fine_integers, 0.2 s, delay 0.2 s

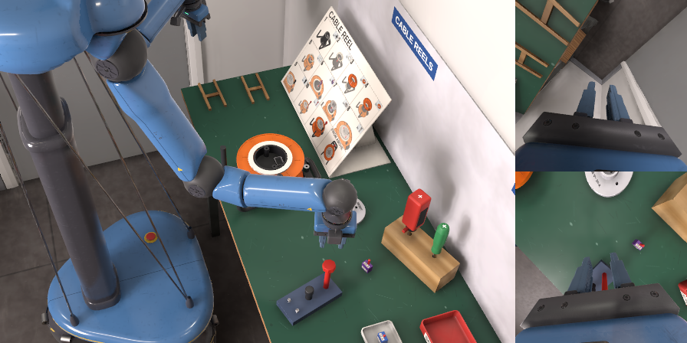R 482 -456 113, 6 14 -99, 93 -38 0, 34. L 371 402 125, 13 8 -99, -53 85 0, 24. Base. Camera 20 -1293 1496, 20 61 -77, 95 -31 0
48186,-45642,11273,-25355,-17005,-1985,3432,37100,40205,12491,-8265,28766,654,2386,0,0,0

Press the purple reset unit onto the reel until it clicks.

52629,-47741,8638,-28722,-9812,-3853,3432,37112,40191,12478,-8265,28767,659,2386,-3,1,1
